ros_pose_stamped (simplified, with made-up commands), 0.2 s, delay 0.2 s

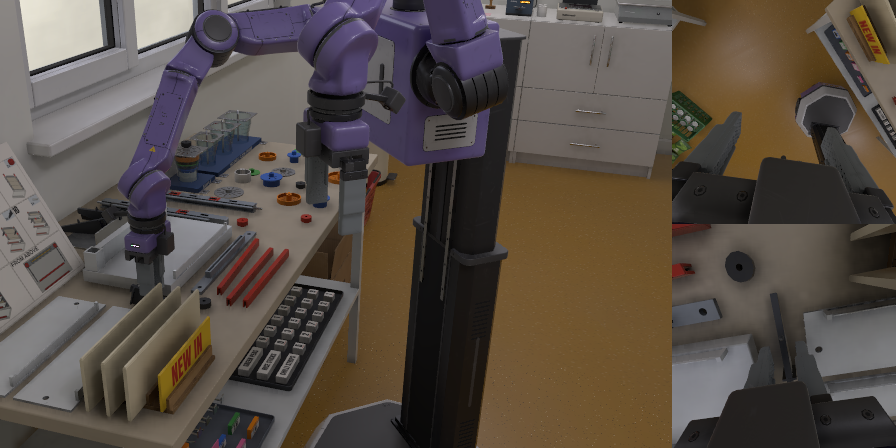R 545 -57 807, 1 0 -100, 63 77 0, 27. L 392 437 1145, 0 0 -100, 0 -100 0, 94. Base. Camera 759 1236 1521, -38 -83 -41, -91 41 3
right_pose: {position: {x: 0.5447, y: -0.0566, z: 0.8070}, orientation: {x: 0.337, y: 0.942, z: -0.001, w: 0.003}}
right_gripper: {position: 0.0273}
left_pose: {position: {x: 0.3923, y: 0.4370, z: 1.1453}, orientation: {x: 1.000, y: 0.000, z: 0.000, w: 0.000}}
left_gripper: {position: 0.0940}
base: {forward: 0.0000, left: 0.0000, turn_left: 0.000}

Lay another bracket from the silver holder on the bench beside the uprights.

right_pose: {position: {x: 0.5574, y: -0.0777, z: 0.8944}, orientation: {x: 0.336, y: 0.942, z: -0.001, w: 0.002}}
left_pose: {position: {x: 0.3921, y: 0.4369, z: 1.1453}, orientation: {x: 1.000, y: 0.000, z: 0.000, w: 0.000}}
base: {forward: 0.0001, left: 0.0000, turn_left: 0.000}
